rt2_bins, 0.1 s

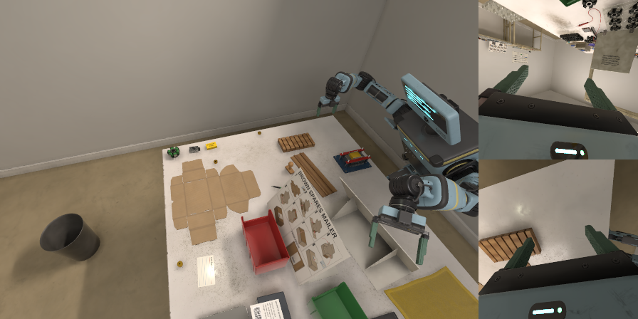R 501 -415 158, 0 0 -100, -99 -11 0, 100. L 733 549 417, 50 80 -33, -83 55 10, 110. Base. Camera 1189 727 1107, -6 -65 -75, -99 12 -3

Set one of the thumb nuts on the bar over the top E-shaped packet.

0 128 128 128 128 128 128 24 128 128 128 128 128 128 0 122 140 126
